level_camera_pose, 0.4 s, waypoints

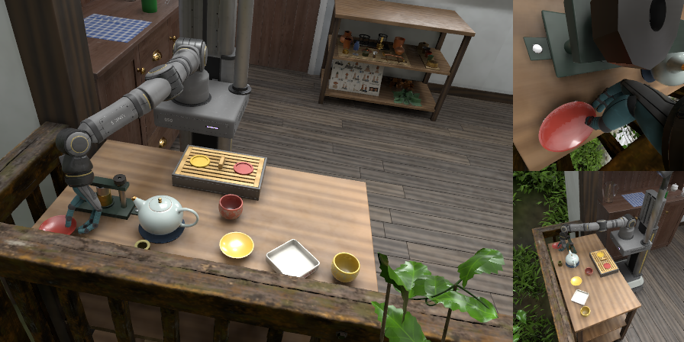R -389 748 693, -46 72 -52, 80 59 10, 19, tips 13 23 104, 18 54 105, 4 55 105. Base. Camera 768, 6 61 79, 100 -9 0
R403687423454572448580559510019t500500500i500500500m500500500 B500500500

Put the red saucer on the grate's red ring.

R402687423454572448580559510012t500505500i500497500m500496500
